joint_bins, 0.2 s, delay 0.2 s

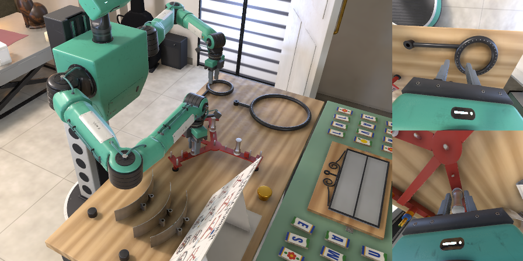R joints 80 24 -84 112 81 -96 29, 478 -27 75, 1 -1 -100, 86 -52 2, 32. L joints 94 106 -98 136 -94 88 22, 315 474 89, 0 0 -100, 13 99 0, 40. Torso joints 561. Base. Camera 968 -973 1006, -36 70 -62, 88 48 3

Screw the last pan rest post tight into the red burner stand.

133 128 123 128 131 133 46 75 128 128 128 128 128 129 128 94 127 128 128 128
